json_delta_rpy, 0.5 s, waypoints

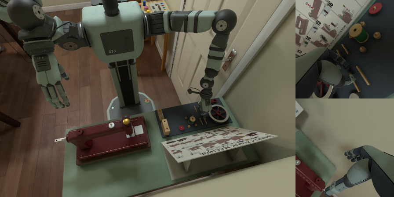R 437 -184 478, 0 0 -100, 100 0 0, 81, tips 13 -10 103, 18 89 104, 3 90 105, -11 90 102. L 412 406 29, -16 -1 -99, -98 -6 16, 14, tips 13 -21 104, 13 -58 105, 5 -37 62, -8 -34 55. Base. Camera 750 -7 849, -52 13 -85, 24 97 0

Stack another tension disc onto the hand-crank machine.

{"right": {"position": {"x": 0.0, "y": 0.2, "z": 0.0}, "rotation": {"roll": 0.1, "pitch": 0.0, "yaw": 0.0}}, "left": {"position": {"x": -5.6, "y": -23.2, "z": 0.3}, "rotation": {"roll": -0.2, "pitch": -0.7, "yaw": 0.2}, "thumb": {"thumb_x": 0.0, "thumb_y": -0.2, "thumb_z": 0.0}, "index": {"index_x": 0.0, "index_y": 0.0, "index_z": 0.1}, "middle": {"middle_x": 0.0, "middle_y": 0.1, "middle_z": 0.0}, "ring": {"ring_x": 0.0, "ring_y": 0.0, "ring_z": 0.1}}, "base": {"forward": 0.0, "left": 0.2, "turn_left": 0.0}}
